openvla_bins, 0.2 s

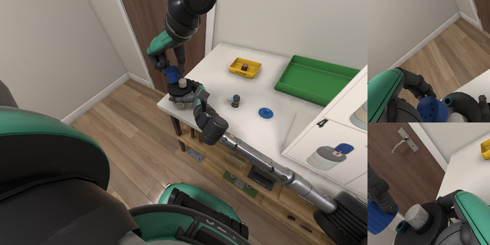R -12 -122 465, -76 -30 58, 58 -72 39, 86, tips 15 -4 124, 21 101 126, 4 93 126, -13 93 121, -28 102 104. L -35 -157 383, 9 53 84, 81 44 -37, 33, tips 16 -22 124, 24 -70 125, 6 -71 125, -11 -44 56, -22 -42 51. Base. Head 26 46. Camera 395, -10 -53 -84

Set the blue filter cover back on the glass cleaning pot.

128 128 128 128 128 128 184 130 148 123 128 117 128 128 121 126 128 125 128 128 128 128 128 128 128 128 128 128 49 128 128 128 128 128 128 128 128 128 128 128 128 128 128 128 128 128 128 128 128
